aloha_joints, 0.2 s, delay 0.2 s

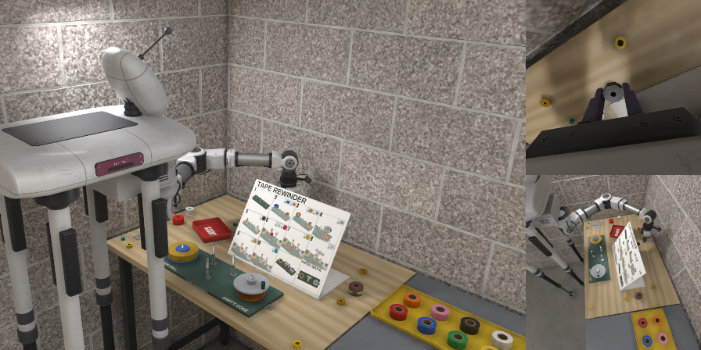R joints -36 93 90 85 87 90 -35, 816 -63 101, 1 0 -100, -24 -97 0, 32. Torso joints 641. Base. Camera -660 -1250 996, 69 62 -36, 68 -73 3
[-0.636, 1.621, 1.566, 1.486, 1.526, 1.573, -0.608, 0.30, 0.641, 0.000, 0.000, 0.000]

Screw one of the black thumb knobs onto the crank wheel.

[-0.642, 1.763, 1.445, 1.523, 1.383, 1.703, -0.772, 0.00, 0.641, 0.000, 0.000, 0.000]
